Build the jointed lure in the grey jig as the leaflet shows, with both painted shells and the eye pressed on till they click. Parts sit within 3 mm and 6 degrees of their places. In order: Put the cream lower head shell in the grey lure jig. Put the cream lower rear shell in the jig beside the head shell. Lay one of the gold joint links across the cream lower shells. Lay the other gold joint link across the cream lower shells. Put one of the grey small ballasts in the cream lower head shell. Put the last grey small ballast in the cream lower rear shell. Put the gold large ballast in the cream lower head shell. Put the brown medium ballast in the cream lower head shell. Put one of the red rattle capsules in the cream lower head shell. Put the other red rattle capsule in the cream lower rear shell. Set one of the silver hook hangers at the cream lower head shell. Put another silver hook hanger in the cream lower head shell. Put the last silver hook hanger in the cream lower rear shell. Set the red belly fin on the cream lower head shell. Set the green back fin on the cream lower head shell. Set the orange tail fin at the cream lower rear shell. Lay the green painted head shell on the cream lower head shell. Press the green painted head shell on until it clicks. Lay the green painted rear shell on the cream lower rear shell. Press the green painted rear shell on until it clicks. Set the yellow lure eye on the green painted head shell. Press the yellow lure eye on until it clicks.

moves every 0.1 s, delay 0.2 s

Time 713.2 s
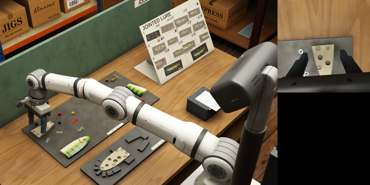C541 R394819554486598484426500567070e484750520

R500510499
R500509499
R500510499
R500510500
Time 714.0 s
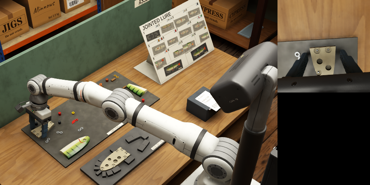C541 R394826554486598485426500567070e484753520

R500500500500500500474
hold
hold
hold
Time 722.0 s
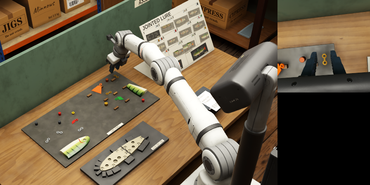C541 R470820654475594524570500571029e526745559

R499513500
R500514500
R500510500
R500507500
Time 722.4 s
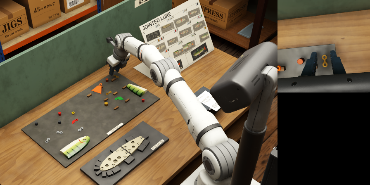C541 R469825654475594524570500571029e526747560

hold
hold
R500500500500500500481
hold
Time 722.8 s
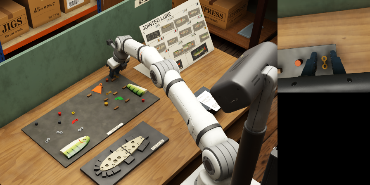C541 R469827655475594524570500571029e526749560

hold
hold
hold
hold
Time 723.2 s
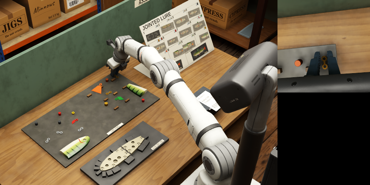C541 R469827655475594524570500571012e526749560

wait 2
R501492499
R501483498
R502473488500502500500
R503469475500505500500
R506472459500511499500
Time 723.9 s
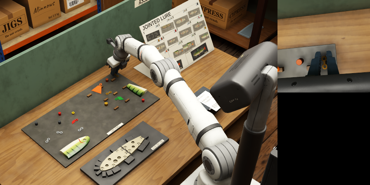C541 R470823654475594524570500571012e526742559

R509480448500518499500
R510489439500524499500
R511493433500528500500
R512497429500531500500
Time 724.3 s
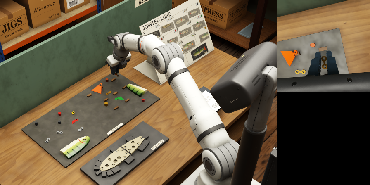C541 R472813637481594529583500556012e527714545

R512499428500532499500
R512500428499532499500
R512500428499532499500
R512500428500533499500
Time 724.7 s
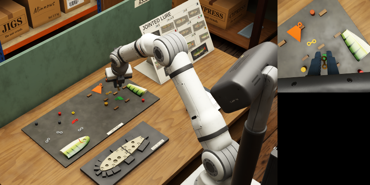C541 R477811608494594535599500517012e526697527

R512500427500533499500
R512501427500532500500
R512502426500532500500
R511503426500531499500
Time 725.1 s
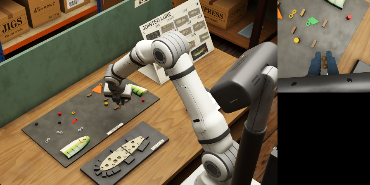C541 R482811578509594533596500472012e525688512

R510505427499530499500
R509509434499523500500
R508514444499514500500
R505516460499507499500
